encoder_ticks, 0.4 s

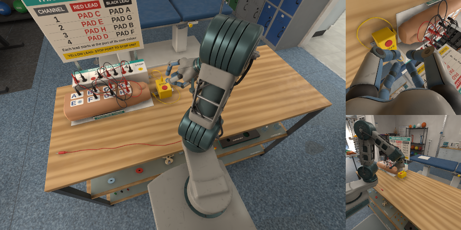R joints 8 44 2 137 -59 31 -50, 554 -30 998, 51 53 -67, 60 34 73, 25, tips 0 -22 158, 22 0 157, 0 22 157, -22 0 157. Torso joints 566. Base. Head -18 56. Camera 8 141 1526, 53 -17 -83, -31 -95 0
2140,2546,2067,3609,1377,2404,1482,25,0,-22,158,22,0,157,0,22,157,-22,0,157,566,0,0,2048,1842,2683

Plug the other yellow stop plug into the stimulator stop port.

2203,2575,2155,3644,1370,2413,1521,25,0,-22,158,22,0,157,0,22,157,-21,0,157,566,0,0,2048,1843,2683
